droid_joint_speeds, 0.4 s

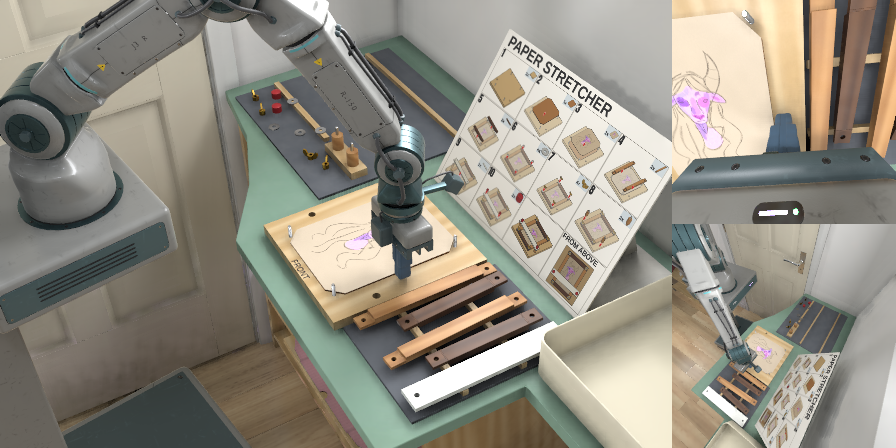R joints 45 49 3 100 -4 31 -32, 439 -358 42, 0 0 -100, -15 -99 0, 0. Torso joints 577. Base. Camera -226 -1227 1065, 41 65 -64, 81 -58 -7

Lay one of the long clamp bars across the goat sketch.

[0.00, -0.09, 0.01, 0.01, 0.01, 0.09, 0.00, 1.00, 0.000, 0.000, 0.000, 0.000]
